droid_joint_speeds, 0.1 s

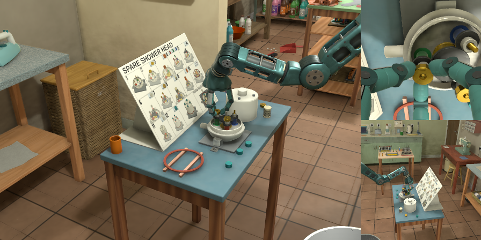R joints -3 35 73 -32 -83 -129, 611 -32 105, 0 -1 -100, -62 79 -1, 16, tips 0 -15 151, 17 10 151, -13 8 151. Torso joints 730. Base. Camera 480 1232 766, 18 -86 -48, -98 -19 -2

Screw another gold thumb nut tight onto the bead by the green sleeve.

[0.00, 0.01, -0.01, 0.00, 0.01, 0.00, 1.00, 0.000, -0.115, 0.065, 0.141, 0.076, 0.105, -0.135, 0.070, 0.090, 0.000, 0.000, 0.000, 0.00]
